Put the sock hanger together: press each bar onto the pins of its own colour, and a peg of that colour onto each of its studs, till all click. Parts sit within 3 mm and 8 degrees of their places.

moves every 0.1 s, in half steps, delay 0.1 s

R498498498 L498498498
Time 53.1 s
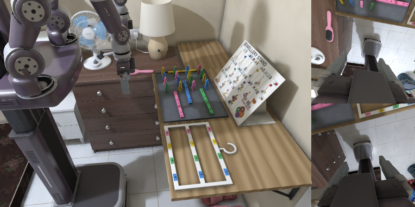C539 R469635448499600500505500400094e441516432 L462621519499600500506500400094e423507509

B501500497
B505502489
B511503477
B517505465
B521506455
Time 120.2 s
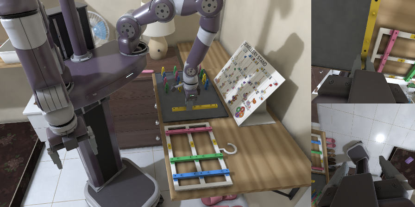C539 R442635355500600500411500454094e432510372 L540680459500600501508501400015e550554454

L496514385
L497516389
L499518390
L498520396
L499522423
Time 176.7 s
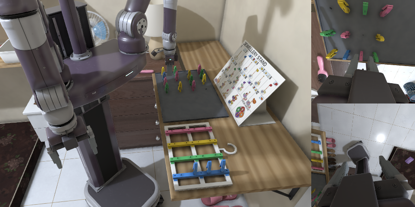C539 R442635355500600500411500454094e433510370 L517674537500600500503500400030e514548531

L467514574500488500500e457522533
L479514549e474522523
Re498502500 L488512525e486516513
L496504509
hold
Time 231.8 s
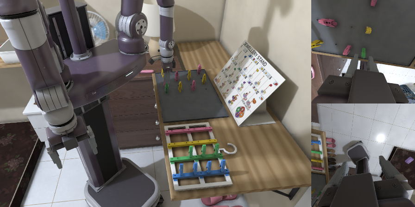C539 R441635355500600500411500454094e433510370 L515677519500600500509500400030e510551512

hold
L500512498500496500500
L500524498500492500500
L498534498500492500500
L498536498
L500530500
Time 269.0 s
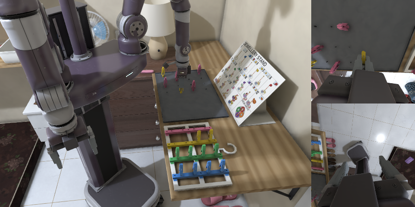C539 R442635355500600500411500454094e433510371 L534676500500600501486501401011e522551494

L498492417498538500500e511490439
Re502500498 L497492421498538500500e513490440
L497492423500538498500
L496494425500538500500
L498492429500540500500
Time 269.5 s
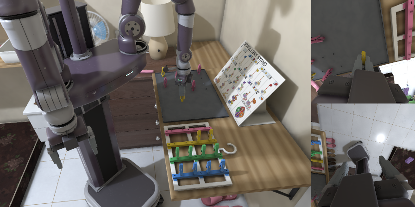C539 R442635355500600500411500454094e433510370 L534675480500600500454500411011e525548479

L498492429500540500500
L499492431500538500500
L499492431500538500500
Re500502500 L498492429500538500500e501494441
L496492429500538500500e503492442
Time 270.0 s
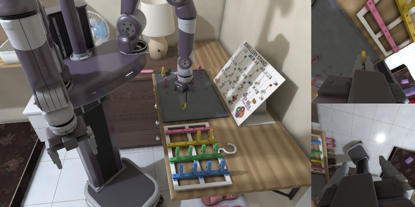C539 R441635355500600500411500454094e433510370 L534673462500600500427500432011e523547464

Re500502502 L498492427500538498500e505494440
L498492427498538498500e501494441
Re500500502 L496494425500540500500e502496436
L495494422500540500500e494496440
L496494417498538500500e485500442
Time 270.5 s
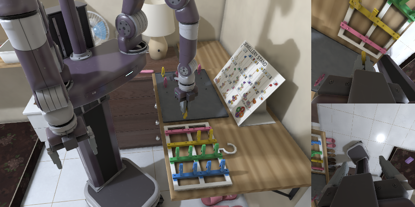C539 R442635355500600500411500454094e433510370 L533671443500600500408500461011e523545449

L495494413498538500500e483500444
L496496407498536500500
L498498405498534500500
L497504423498524500500
L498510449498512500500
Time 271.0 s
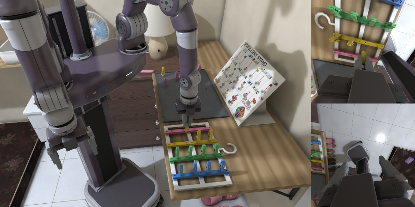C539 R441635354500600500411500454094e433510370 L533671421500600500401500489011e518547435

L499508474
L498502492500502500500
hold
hold
hold
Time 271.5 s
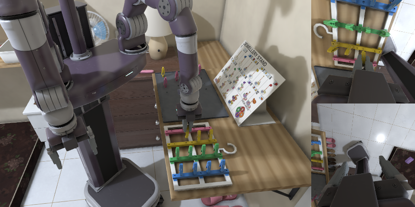C539 R441635355500600500411500454094e433510370 L533672417500600500400500492011e518549433

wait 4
L501500504
hold
hold
L498498502
hold
hold
hold
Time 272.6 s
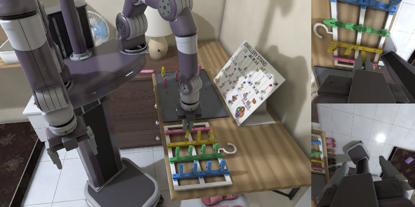C539 R441635354500600500411500454094e433510370 L533672418500600500400500492011e518549433

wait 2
L498522502
L496542503
L496542503
L498528502498500498500
L498522502
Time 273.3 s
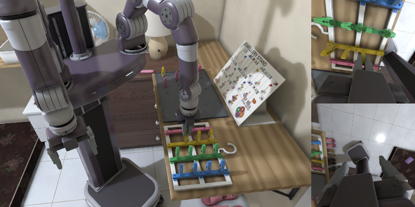C539 R442635354500600500411500454094e433510370 L533679418500600500400500492011e519555431

L498520502
L498520502
L498524502
L498518502
L498516502
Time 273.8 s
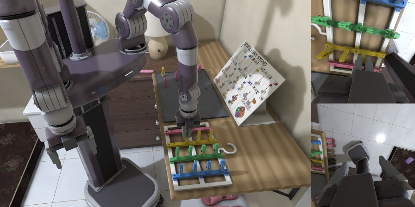C539 R441635355500600500411500454094e433510370 L533682418501600499400500492011e520558431

L498508502
L498502502
L498500502
hold
hold
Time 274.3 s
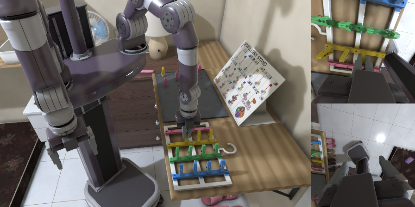C539 R442635354500600500411500454094e433510370 L533682418500600499400500492011e520558431

L498500502500500500519
hold
hold
hold
hold
hold
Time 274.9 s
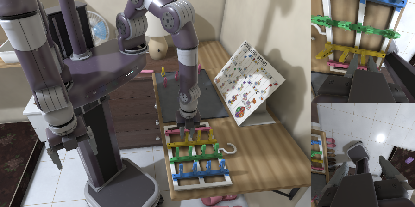C539 R441635354500600500411500454094e433510370 L533682418500600499400500492030e520558431

L498494502
L498474502
L500454510
L508450543500494500500
L516460580500488500500
L518474604500482500500
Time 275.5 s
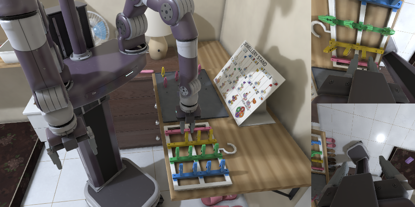C539 R441635354500600500411500454094e433510370 L534674423500600499401500489030e521549438

L520488612500476500500
L521498616502470500500
L521502616502466500500
L517504617502464500500e527502584
Re495502507 L513504618500464500500e518504592
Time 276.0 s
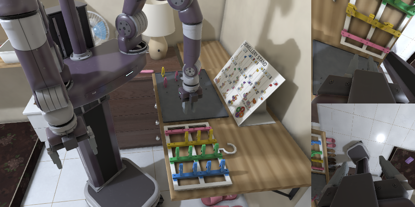C539 R442635355500600500411500454094e433510370 L539672448501600499405500468030e527546454

Re498500502 L508504617500462500500e514506591
L506504615500462500500
L500506614500462500500
L495506611502460500500
L490506608502460500500
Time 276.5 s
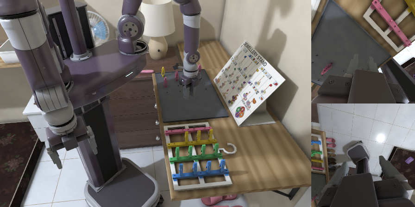C539 R442635355500600500411500454094e433510371 L541673477500600499421500439030e527547477

L484508607502462500500
L480506608502462500500
L476504609500462500500
L470504606500460500500
L466504606502460500500
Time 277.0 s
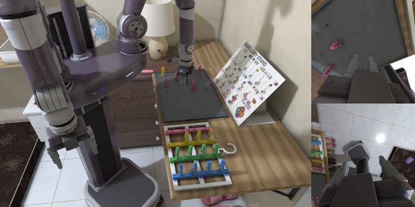C539 R442635355500600500411500454094e433510371 L538674507500600499450499414030e524549502

L457506606502460502500
L453506607502462502500
L451504605502462502500
L447504606502464502500
L447504604502466500500
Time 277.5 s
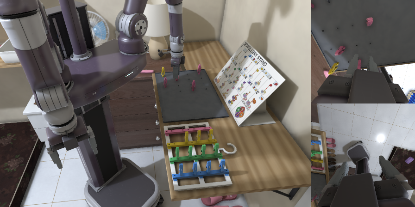C539 R442635355500600500411500454094e433510371 L527675534500600499482499402030e514552521

L445504604502468500500
L444504600502472502500
L449504593502476502500
L460502575502484502500
L471502552502492502500
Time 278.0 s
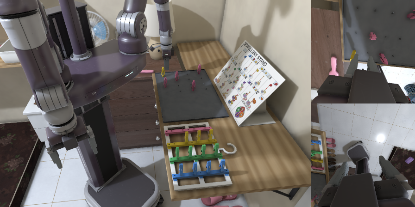C539 R441635355500600500411500454094e433510371 L514677559501600499507499400030e502556534

L483500528
hold
hold
hold
L500498500
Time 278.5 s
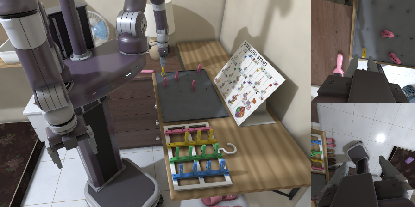C539 R441635355500600500411500454094e433510371 L511677564500600500509500400030e501557535

L500502500
L500522498
L499540494500502500500
L499544494
L500536498
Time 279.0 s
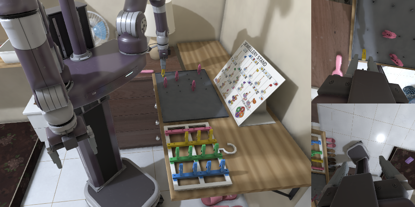C539 R441635355500600500411500454094e433510371 L511683563500600500508500400030e502563537

L500520498
L500506498
hold
hold
hold
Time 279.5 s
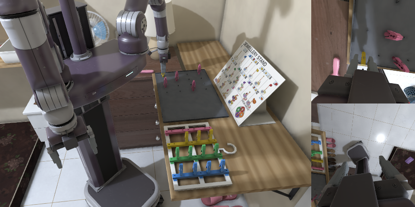C539 R441635355500600500411500454094e433510371 L511687563500600500508500400030e502566537

hold
hold
L499498496
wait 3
L500498498500500500470
hold
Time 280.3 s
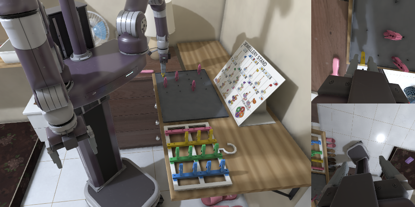C539 R441635355500600500411500454094e433510371 L511687563500600500508500400030e502565537

hold
hold
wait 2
L500480498
L501464496
L515460473500504500500
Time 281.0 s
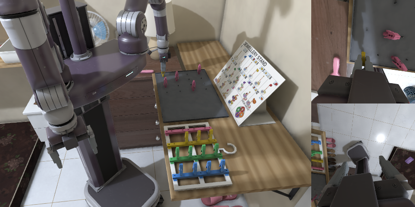C539 R442635355500600500411500454094e433510371 L511683563500600500508500400011e502562536

L531466447500508500500
L546476424500514500500
L554482412498520500500
L557488403498526500500
L557490403498528498500
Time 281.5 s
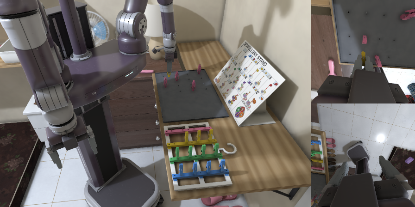C539 R442635355500600500411500454094e433510371 L523677544499600500493500400011e512554525

L557492403500530498500
L556492401500532498500
L554492398498534498500
L547492395498536498500
L543492394498536500500
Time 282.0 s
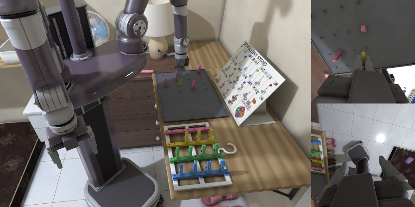C539 R442635355500600500411500454094e433510371 L537675519500600501465501406011e524550509

Re500500498 L537492395498536500500e527492419
L530492392498538498500
L521492390498538498500
L513492388498538500500
L509490388500538500500
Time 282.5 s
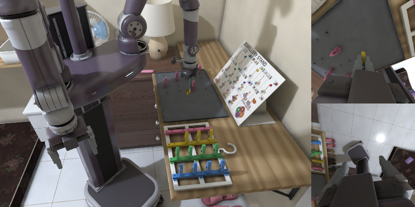C539 R442635355500600500411500454094e433510371 L544674491500600500437500423011e531548488

L499490390500538500500
L488492388498538500500
Re500500498 L478492388498538498500e486494417
L470492390498538498500e474494417
L463492393498536500500e466494421
